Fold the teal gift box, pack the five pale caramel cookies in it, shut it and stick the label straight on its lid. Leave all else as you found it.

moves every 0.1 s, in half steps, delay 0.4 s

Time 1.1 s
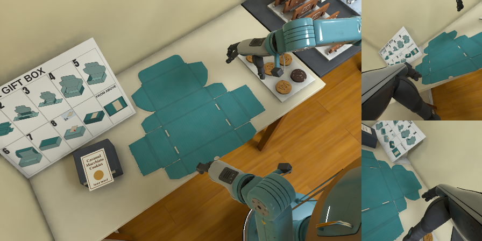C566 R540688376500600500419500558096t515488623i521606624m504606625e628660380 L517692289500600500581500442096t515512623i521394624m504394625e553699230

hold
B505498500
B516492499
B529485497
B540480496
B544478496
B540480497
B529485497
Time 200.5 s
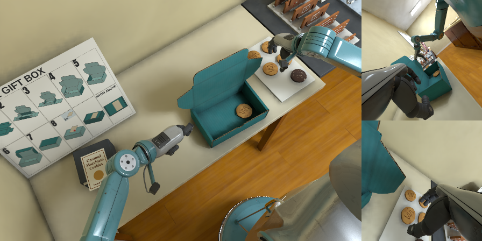C566 R570704394500600499471501596065t515507624i521587625m504587625e643682353 L491699320530591529435542437022t517479607i517427607m507456574e450652223

hold
R500528500500504500500
R500556500500508500500
R500570500500510500500
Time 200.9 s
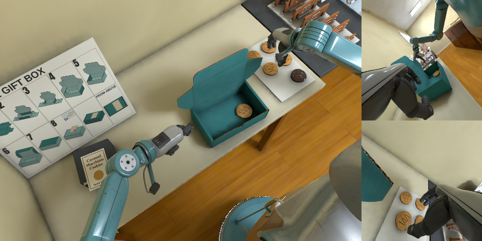C566 R570704399500600500476500597065t515507624i521587625m504587625e641681353 L491699320530591529435542437022t517479607i517427607m507456574e450652223

R500570500500510500500
R498558499500506500500
R498542499
R500524500
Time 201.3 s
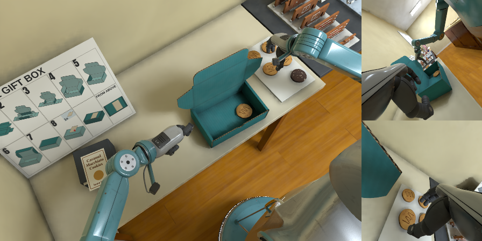C566 R570712399500600500479500598065t515507624i521587625m504587625e641684352 L491699320530591529435542437022t517479607i517427607m507456574e450652223

hold
hold
hold
Rt500504500i500494501m500495501
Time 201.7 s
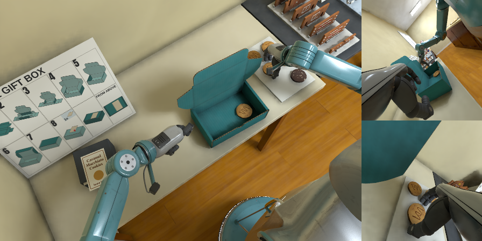C566 R570723399500600500483500599065t515507624i521587625m504586625e641688348 L491699320530591529435542437022t517479607i517427607m507456574e450652223

hold
R501506498t500504500i500495500
Rt500504500i500496500m500495500
Rt500504500i500496500m500495500
Rt500504500i500495500m500495500
Rt500504500m500495500
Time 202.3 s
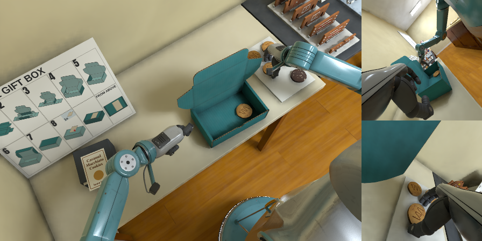C566 R570723399500600500483500599061t515508624i521584626m504585625e641688348 L491699320530591529435542437022t517479607i517427607m506456574e450652223

Rt500499500i500495500m500495500
Rt500501500i500499500m500499500
Rt500506499i500497499m500499499
Rt501512499i500494499m500498499
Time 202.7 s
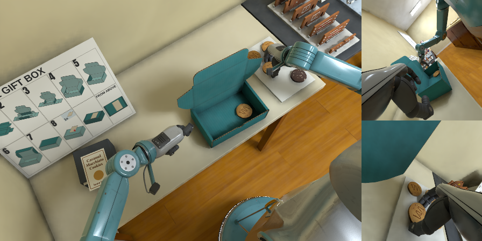C566 R570723399500600500483500599052t515512624i521579626m504579625e641688347 L491699320530591529435542437022t517479607i517427607m507456574e450652223

Rt501515498i500491499m500496499
hold
R501504498i500490499m500494499
R501500498
R501492498t500513499
R500472500500498500500
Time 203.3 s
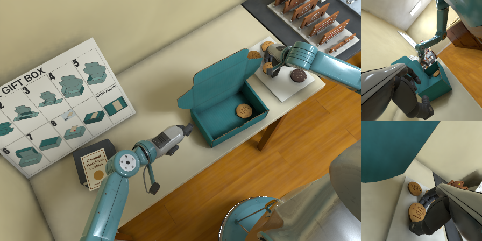C566 R570723399500600500483500599049t515514624i521578625m504578625e641688347 L491699320530591529435542437022t517479607i517427607m507456574e450652223

R499448502500494500500e505478519
R500434487500486500500
R502430460500478500500
R503444433498474499500
R504466410498474499500
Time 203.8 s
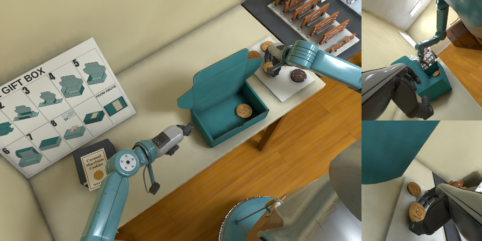C566 R570720399500600500483500598049t515513624i521577625m504577625e641688348 L491699320530591529435542437022t517479607i517427607m507456574e450652223

R497484399498474499500
R486488398499476502500
R465492407497482500500
R439496424498490499500
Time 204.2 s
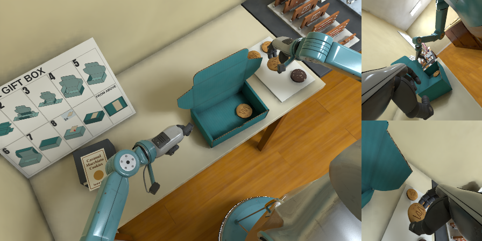C566 R570707391500600500469500595049t515513624i521577625m504577625e645683351 L491699320530591529435542437022t517479607i517427607m507456574e450652223

R417498437498494499500
R407500447t502515498i499492499m501496499e395514502
R404500452
R406500454
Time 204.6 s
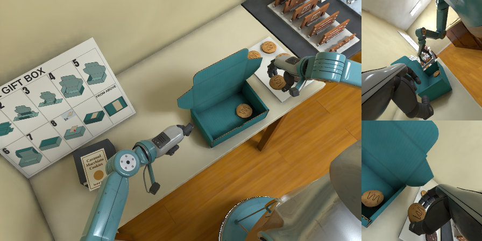C566 R567704370500600500453500588049t515513624i521577625m504577625e645686348 L491699320530591529435542437022t517479607i517427607m507456574e450652223

R411510458
R418526464
R438548478
R467568493
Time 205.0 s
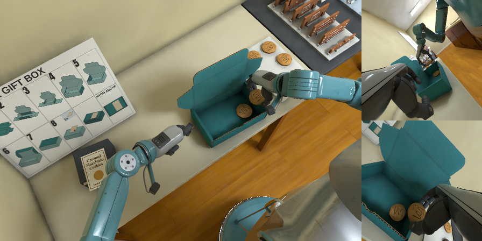C566 R548703358501600500451501587049t515513624i521577625m504577625e623690348 L491699320530591529435542437022t517479607i517427607m507456574e450652224

R487570503e517516488
R498558506
R500542503
R502534501
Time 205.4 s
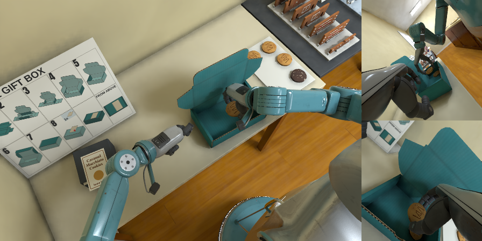C566 R530709350501600499451501587049t516514624i521578625m504577625e607691343 L490699320530591529435542437022t517479607i517427607m507456574e450652223

R502522501
R502510501
hold
Rt500514498
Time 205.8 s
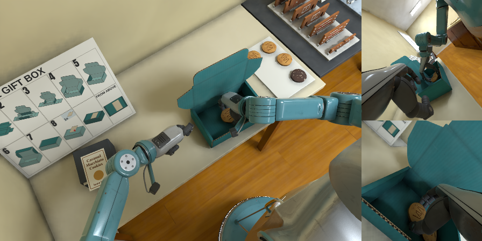C566 R528722351501600499451501587049t516514624i521578625m504577625e610694341 L491699320530591529435542437022t517479607i517427607m507456574e450652224

R500504500500500500500
hold
hold
Rt500507500i500496500m500498500
Rt501500500i501500500m500499500
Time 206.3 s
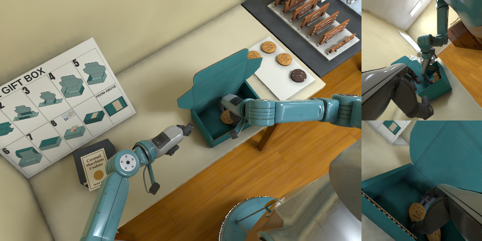C566 R528724351500600500451500587049t516514624i521577625m504577625e611695340 L491699320530591529435542437022t517479607i517427607m507456574e450652223

Rt500499500i500501500m500501500
Rt500499500i500502500m500502500
Rt500499500i500503500m500503500
Rt500498500i500504500m500504500
Rt500494500i500510500m500509500
Rt500494500i500510500m500510500
R502502501t500494500i500510500m500509500
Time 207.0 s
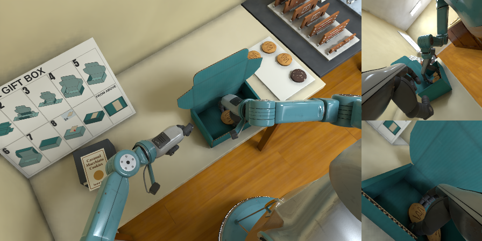C566 R528724351500600500450500587053t515511624i521578625m504578625e611695340 L491699320530591529435542437022t517479607i517427607m507456574e450652223

Rt500499500
R501486498t500502500
R501456498i500498500m500502501
R505426497i500496500m500498500
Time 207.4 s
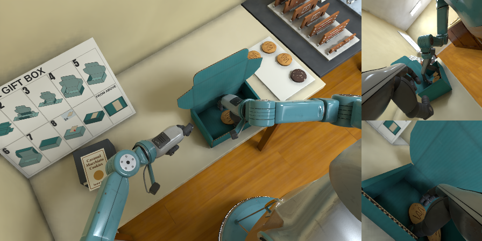C566 R528724351500600500450500587066t515506624i521587625m504587625e611695340 L491699320530591529435542437022t517479607i517427607m507456574e450652223

R515408497m500496500e484464536
R538420508e509458549
R568450528i500499500e551474542
R591478541e582490529
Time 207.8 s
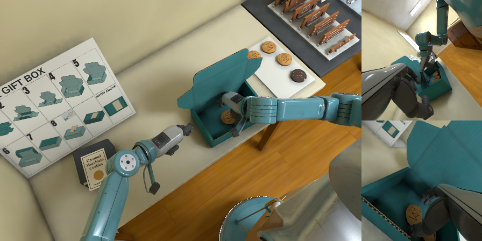C566 R529718351500600500451500587069t515506624i521590625m504591625e610694341 L491699320530591529435542437022t517479607i517427607m507456574e450652224

R597494546e601492519
R597498546
R597500546
R585502557500496500500
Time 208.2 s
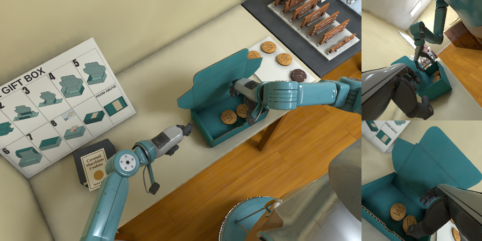C566 R540704354500600500450500587065t515507624i521587625m504587625e614688349 L490699320530591529435542437022t517479607i517427607m507456574e450652223

R567502573500490500500
R536502589500484497500
R501502599501478498500
R477502603500474500500
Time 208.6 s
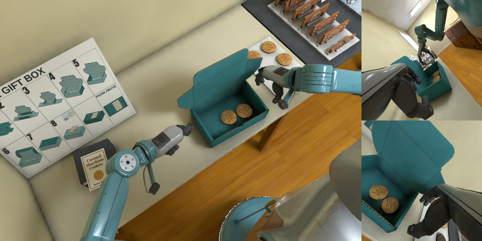C566 R561703364500600500450500587065t515507624i521587625m504587625e637685351 L491699320530591529435542437022t517479607i517427607m507456574e450652223

R467500603499472502500
R466500601502472501500
R466502601502472501500
R467504590502474501500
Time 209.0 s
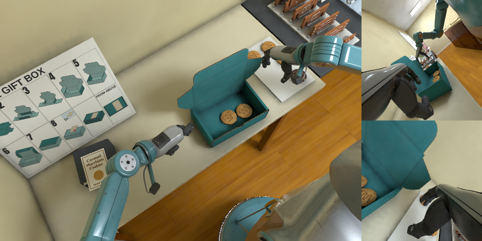C566 R566704384501600500438501579065t515507624i521587625m504587625e650678353 L491699320530591529435542437022t517479607i517427607m507456574e450652223

R474502569502480501500
R483500543502488501500
R490500518
hold
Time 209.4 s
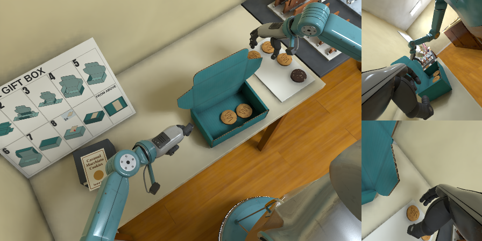C566 R559704406500600499423501564065t515507624i521587625m504587625e642674359 L491699320530591529435542437022t517479607i517427607m507456574e450652223

hold
hold
R500528497
R500556497
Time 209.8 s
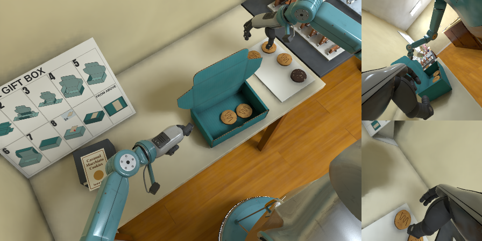C566 R556704414500600499419500558065t515507624i521587625m504587625e634671361 L490699320530591529435542437022t517479607i517427607m507456574e450652223

R498570496
R498570496
R500560497
R500544500
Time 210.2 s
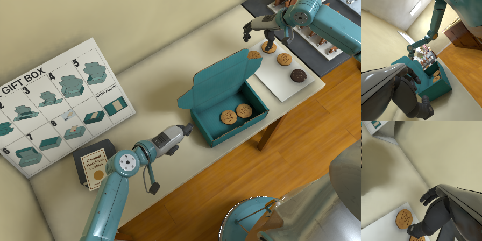C566 R556708414500600500419500558065t515507624i521587625m504587625e635672361 L491699320530591529435542437022t517479607i517427607m507456574e450652223

R500524500
hold
hold
Rt500503500i500497500m500497500
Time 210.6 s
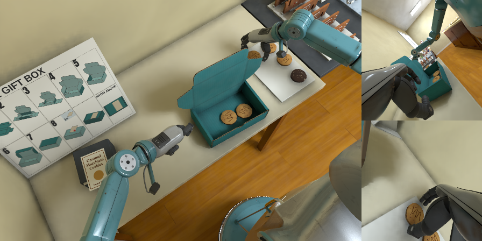C566 R556722413500600499419500558065t515507624i521587625m504587625e634677358 L491699320530591529435542437022t517479607i517427607m507456574e450652223

Rt500505500i500495500m500495500
Ri500495500
Rt500505500i500495500m500495500
R500506500t500505500i500495500m500495500
Rt500505500i500495500
